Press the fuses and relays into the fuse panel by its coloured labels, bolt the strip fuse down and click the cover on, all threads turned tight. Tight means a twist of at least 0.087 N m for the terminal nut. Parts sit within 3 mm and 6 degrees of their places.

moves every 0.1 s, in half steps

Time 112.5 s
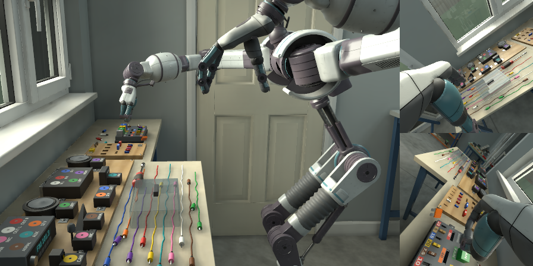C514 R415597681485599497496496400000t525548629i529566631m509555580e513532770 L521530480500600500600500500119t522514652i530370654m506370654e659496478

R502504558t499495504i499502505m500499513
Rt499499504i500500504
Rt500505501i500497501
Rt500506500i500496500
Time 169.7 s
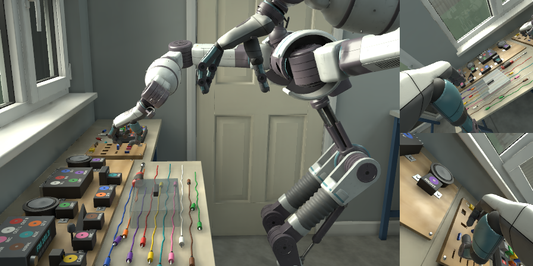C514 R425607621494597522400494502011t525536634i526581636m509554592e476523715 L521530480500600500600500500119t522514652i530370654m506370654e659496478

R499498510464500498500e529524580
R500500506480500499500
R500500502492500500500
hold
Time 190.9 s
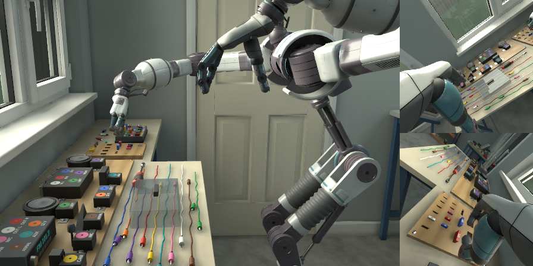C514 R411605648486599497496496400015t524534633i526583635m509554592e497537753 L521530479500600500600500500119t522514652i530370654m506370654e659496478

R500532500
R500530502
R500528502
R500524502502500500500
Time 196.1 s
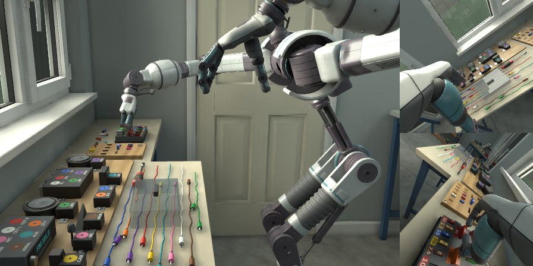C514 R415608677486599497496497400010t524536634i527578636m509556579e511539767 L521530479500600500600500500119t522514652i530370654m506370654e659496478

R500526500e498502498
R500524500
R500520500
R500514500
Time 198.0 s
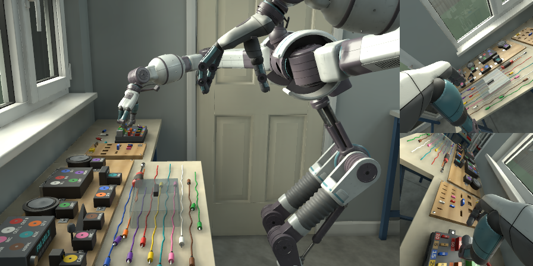C514 R416602672488599502465498406014t524534634i526582636m509554590e512530770 L521530479500600500600500500119t522514652i530370654m506370654e659496478

R508502464498550498500i499500500e496474498
R510502463500550498500m500500501e492502494
R510500463500550498500e493534492
R510502465500552498500e491558487
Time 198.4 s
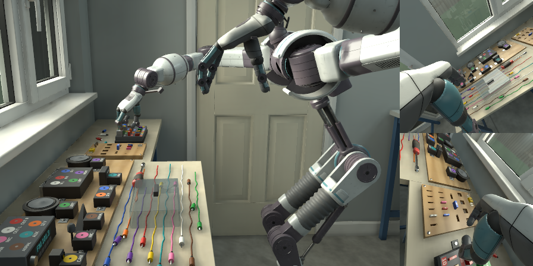C514 R419602664491599506434499425014t524534634i526582636m509554592e511530768 L521530479501600500600499500119t522514652i530370654m506370654e659496478

R510500461500558498500e483572477
R511502451502568498500e471592458
R513502445502578498500e456596435
R516508441502582498500
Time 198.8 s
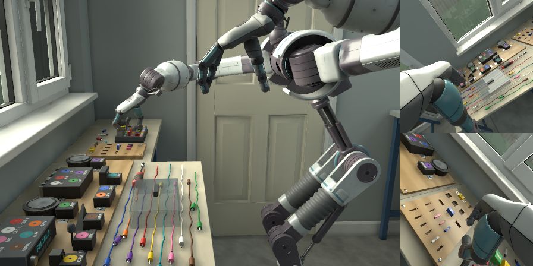C514 R421602654498600508406501466014t524534634i526582636m509554592e505547760 L521530480500600500600500500119t522514652i530370654m506370654e659496478

R515514445502578498500
R510524465502550498500
R505532486
R502524500
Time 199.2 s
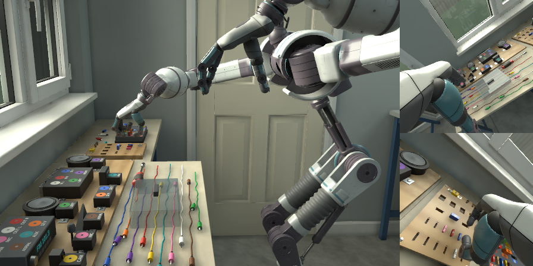C514 R424607647502600509400502503014t524534634i526582636m509554592e497555748 L521531479501600500600499500119t522514652i530370654m506370654e659496478

R502508502502500500500
hold
R500500498
hold
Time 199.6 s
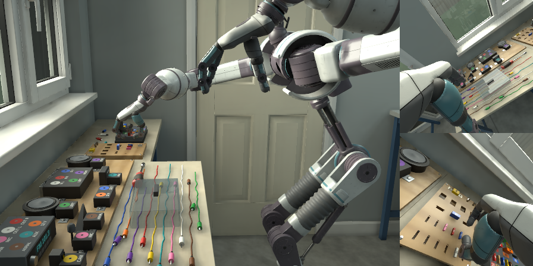C514 R424608647502600509400502503014t524534634i526582636m509554592e497556747 L521530479500600500600500500119t522514652i530370654m506370654e659496478

hold
R500516500t500503500i500497500
R500532500t501504498i501495498e502508498
R500538500t500501500i500498500
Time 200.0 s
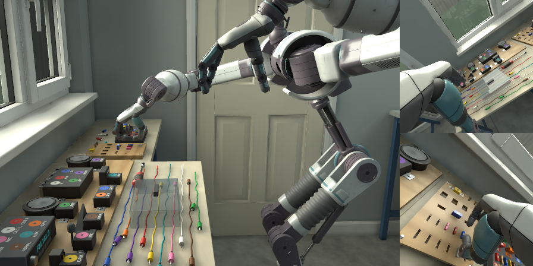C514 R424611647502600510400502503011t524536634i526580635m509554592e497557747 L521530480500600500600500500119t522514652i530370654m506370654e659496478

R500530500t500501499i500498499
R502520500t500507497i501493497m500500497
R500506500t500501500i500501500m500500501
Ri500502501
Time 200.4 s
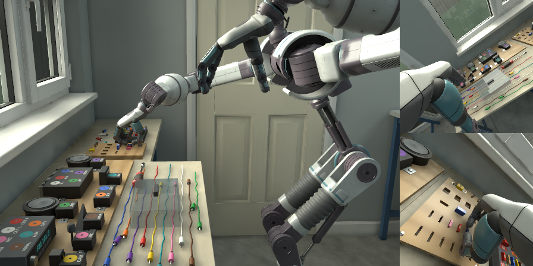C514 R424616647502600510400502503004t524540632i527575633m509554591e498559747 L521530480500600500600500500119t522514652i530370654m506370654e659496478

Rt500497502
hold
Rt500502500i500498500
R500500502t500506500i500495500
hold
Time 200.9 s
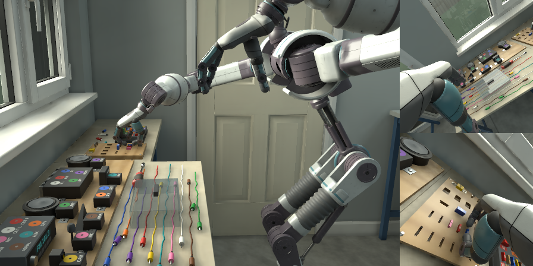C514 R424616647502600510400502503006t524539633i526577635m509554593e498559747 L521530479500600500600500500119t522514652i530370654m506370654e659496478

R500500504t500501500i500495500
Rt500498499i500495500
Rt500499499i500499500
R500502502t501503498i501498498m500500498
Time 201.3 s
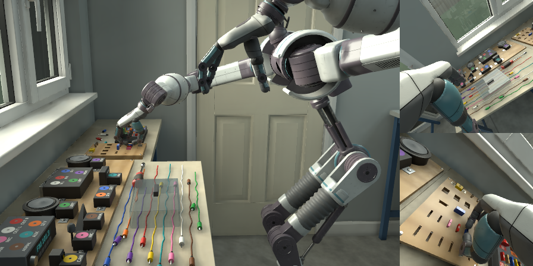C514 R423615647502600510400502503004t524539633i527573636m509554593e498559747 L521530479500600500600500500119t522514652i530370654m506370654e659496478

Rt501505498m500500496
R500498504t500506499i500497499
R500494502i500496499m500500496
R500488502m500500496
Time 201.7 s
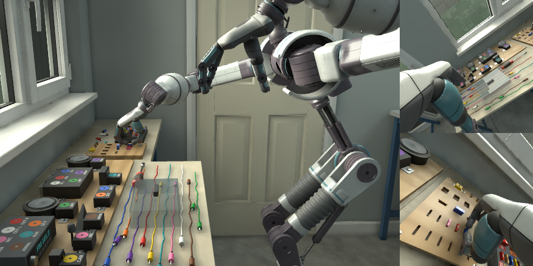C514 R424615648502600510400502503003t524541633i527574635m509554589e498558748 L521530479500600500600500500119t522514652i530370654m506370654e659496478

R500482500t501506498i501494498m500500496
R500470502t501507497i501494497m500500497
R500454508i501493497m500500497e497474510
R500448528e508468525
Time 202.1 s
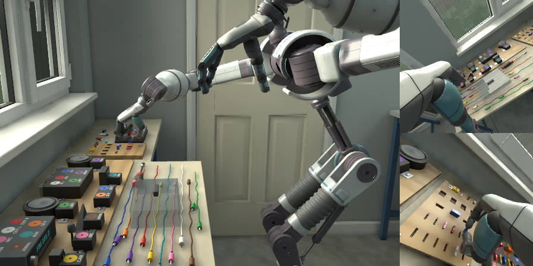C514 R424609649502600510400502503003t524541634i527573636m509554585e498555749 L521530479501600500600499500119t522514652i530370654m506370654e659496478

R502462562500500502500t501509496i501492496m500501497e531474548
R502478590e552478567
R504492604500500502500t502510496i502491495m500501498e564482574
R503498608498500502500e572486575
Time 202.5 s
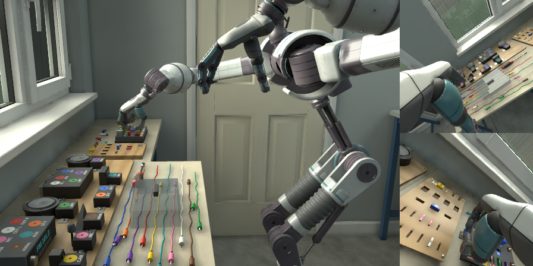C514 R424603666500600510400500503003t524541634i527573636m509555582e507550761 L521530480500600500600500500119t522514652i530370654m506370654e659496478

R505502609500500502500t502511495i502490495m500500498e574484571
R503500608500500504500e574480565
R503498608500500504500e574478561
R503500606500500504500e575482555
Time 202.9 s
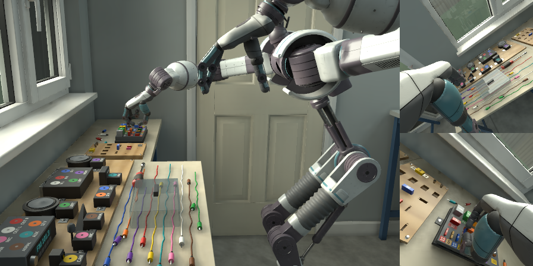C514 R424603689498600509400498502003t524541634i527573636m509555580e523546776 L521530479500600500600500500119t522514652i530370654m506370654e659496478

R504500602e571482548
R503504586500500502500m500501499e560484538
R503516554
R500520526500500502500
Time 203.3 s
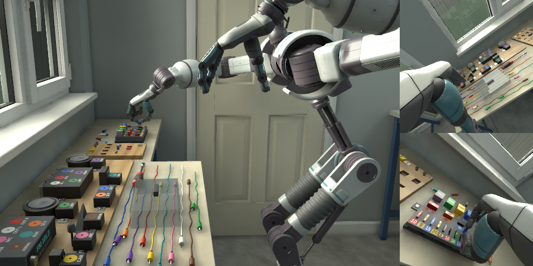C514 R425604707496600509400496502003t524541634i527573636m509556579e535543784 L521530480500600500600500500119t522514652i530370654m506370654e659496478

hold
hold
hold
hold
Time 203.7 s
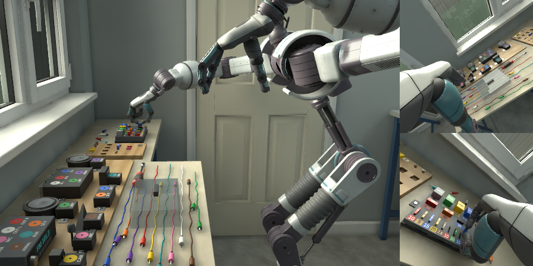C514 R425606708495600509400495502003t524541634i527573636m509556579e536544784 L521530479500600500600500500119t522514652i530370654m506370654e659496478

R500512500504500500500
R500520500508500500500
R500520500
R500514500
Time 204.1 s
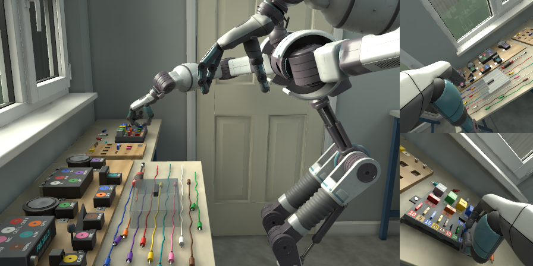C514 R425609708495599512400495502003t524541634i527573636m509556579e535545783 L521530479500600500600500500119t522514652i530370654m506370654e659496478

R500508500
hold
hold
hold
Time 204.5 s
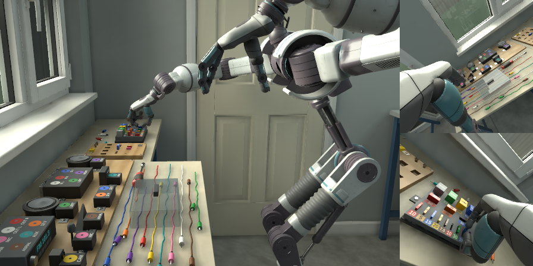C514 R425610708495599512400495502003t524541634i527573636m509556579e535546783 L521530479500600500600500500119t522514652i530370654m506370654e659496478

R500508500t502514494i503487493
R500512500t502515493i503486492
R500514500
R500520500
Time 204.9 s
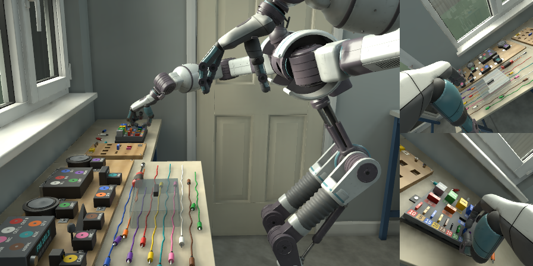C514 R425610708495599512400494502003t525541634i528573635m509556579e535546783 L521530479500600500600500500119t522514652i530370654m506370654e659496478

R500524502
R500526502
R500530502502500498500
R498528502
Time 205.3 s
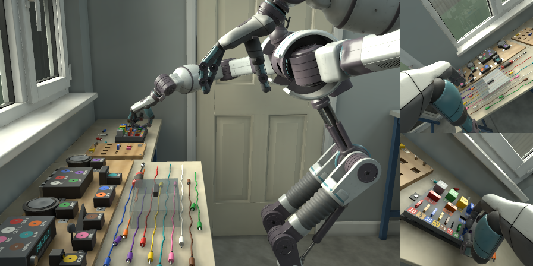C514 R425611709494599512400494502004t522540633i528573635m509556579e536546783 L522530479500600500600500500119t522514652i530370654m506370654e659496478

R498526500
R498524498
R498510496
R498500496
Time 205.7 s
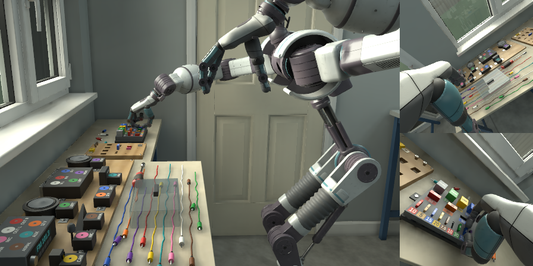C514 R425611708495599513400495502004t522540633i528573635m509556579e536546783 L521530479500600500600500500119t522514652i530370654m506370654e659496478

R498498496
hold
hold
Rt503516492i501488494
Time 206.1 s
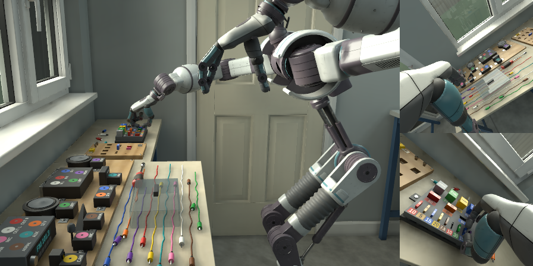C514 R425611708495599513400495502003t522540634i528572635m509556579e535546783 L521530480500600500600500500119t522514652i530370654m506370654e659496478

hold
R500508498
R500512498
R500516498
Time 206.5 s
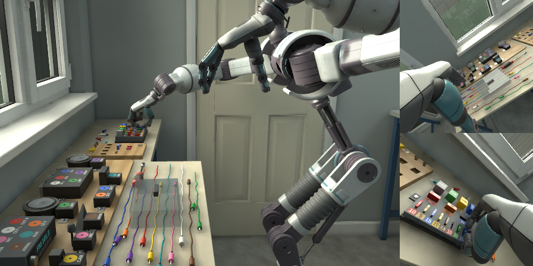C514 R425611708495599513400494502003t522540634i527572634m509556579e536546783 L521530479500600500600500500119t522514652i530370654m506370654e659496478

R500520498
R500526500e496500498
R500530500
R500528498
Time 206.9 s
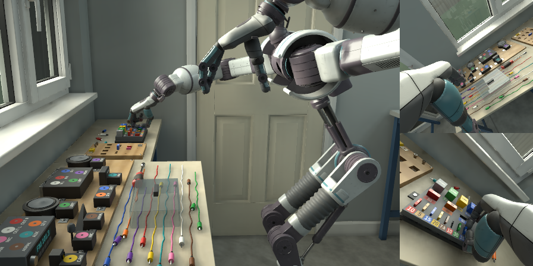C514 R425613709495599513400494503000t522551628i528569633m509556579e536546783 L521530480500600500600500500119t522514652i530370654m506370654e659496478

R502526494t505509497i502488494
R504520494t504504501
R504516494t503504501
R504502492
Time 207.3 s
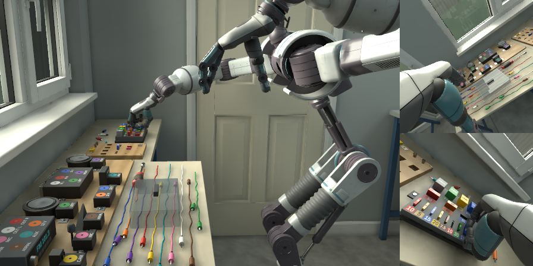C514 R424613709495599512400495503000t522553628i528568633m509556579e535546783 L521530479500600500600500500119t522514652i530370654m506370654e659496478

R505488490t503504500i502490496
R505486488
Rt503506498i502488495
Rt503508497
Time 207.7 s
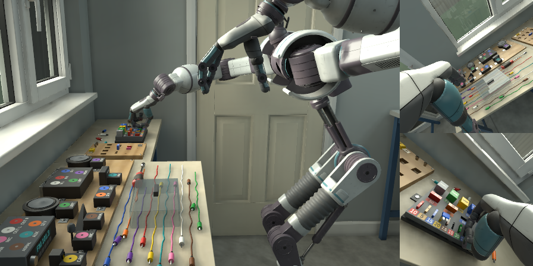C514 R425611708495599513400495502000t523551630i528565634m509556579e535546783 L521530479500600500600500501119t522514652i530370654m506370654e659496478

Ri502490495
Rt503509496i502489494
hold
Rt502510496
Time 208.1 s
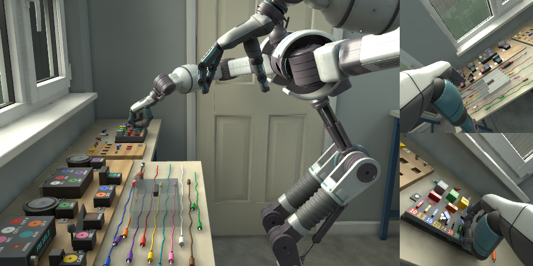C514 R425611708495599513400495502000t524551631i532564634m509556579e535546783 L521530480500600500600500500119t522514652i530370654m506370654e659496478

hold
R500498500t502509496i498492495m500500498
R500486500t501502498i497496497m500499501
R500472500t500490501i495510500m500498508
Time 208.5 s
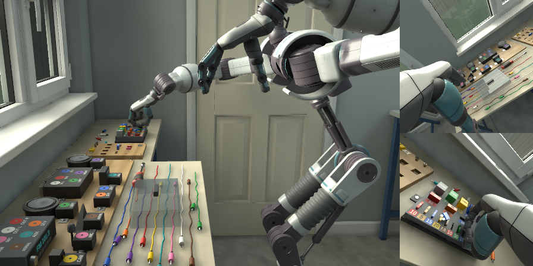C514 R425609708495599513400495502000t523551631i530565634m509556579e535546783 L521530480500600500600500500119t522514652i530370654m506370654e659496478

R500464500t500481502i496520501m500499509
R498466500t500480503i497520501m500500507
R500480500t500487502m499500508
R500494500t500495500
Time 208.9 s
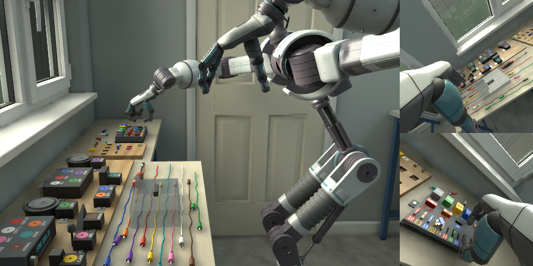C514 R425603708495599513400495502018t523531634i526585635m509554590e535544783 L521530479500600500600500500119t522514652i530370654m506370654e659496478

Ri500501500
hold
R500500500500498500500t501501500i500499500
R499500490498484498500t501505500i500495500
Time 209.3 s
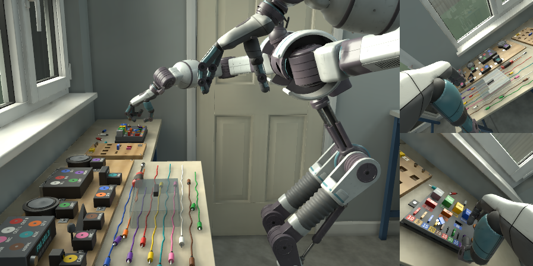C514 R425603708495599513400495500018t524531633i526585635m508554593e535544784 L521530479500600500600500500119t522514652i530370654m506370654e659496478

R497500480496468496500
R496500474494456496500i500496500
R494500470492448494500t500502500i500498500e500488502
R494500466492444494500e492488498
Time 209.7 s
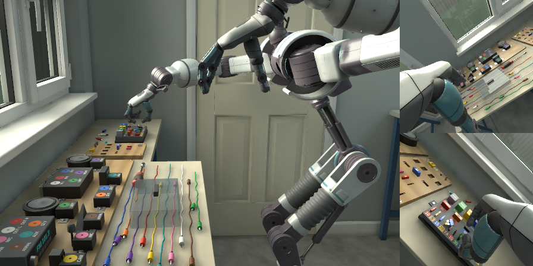C514 R424603701496600508406499467011t524536633i526580635m508554593e536542784 L521530480500600500600500500119t522514652i530370654m506370654e659496478

R494498464492444494500t500499499i500497499e488492495
R494500464492444494500t500498500i500499500
R494498466492446494500t500499500i500499500
R494498470492452494500t500506498i501495498m500500498
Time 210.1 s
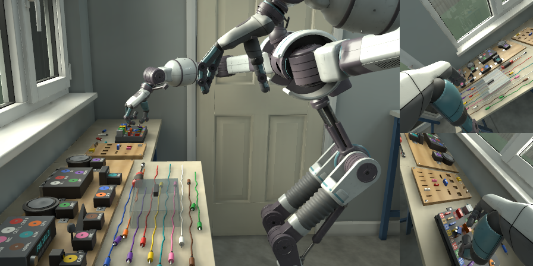C514 R423603693498600502427500432011t524535633i526579635m508554593e532542782 L521530479500600500600500500119t522514652i530370654m506370654e659496478

R496498474492462494500t500502500i500501500m501500500
R497500484494478496500m500500501
R500502494498492498500
hold
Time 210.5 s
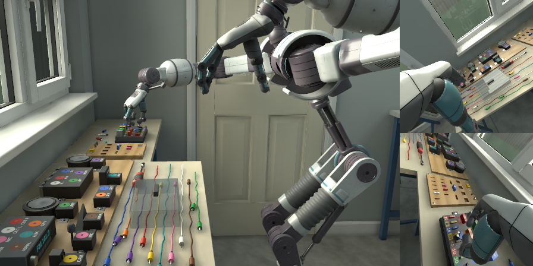C514 R423603691501600500437500422009t524537633i526580635m508554593e528543779 L521530479501600500600499500119t522514652i530370654m506370654e659496478

hold
R500516500
R500534500
R500536500
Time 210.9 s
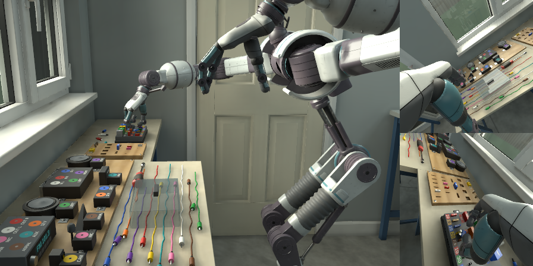C514 R423608691501600499437500423010t524537633i526580635m508554593e528545779 L521530479500600500600500500119t522514652i530370654m506370654e659496478

R500526502
R500512500
R500506500
hold
hold
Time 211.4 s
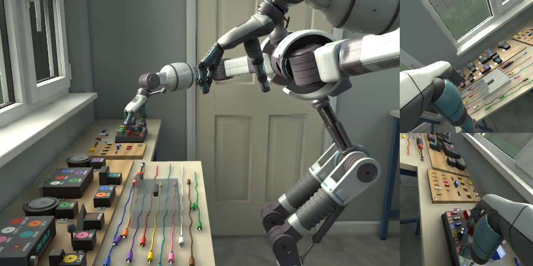C514 R423610691500600499437499423009t524537633i526579635m508554593e528546779 L521530479500600500600500500119t522514652i530370654m506370654e659496478

Rt500501501i500499501
Rt500504501i500496501
Rt500504500
Rt500504500i501495500
Rt500503500i501495500
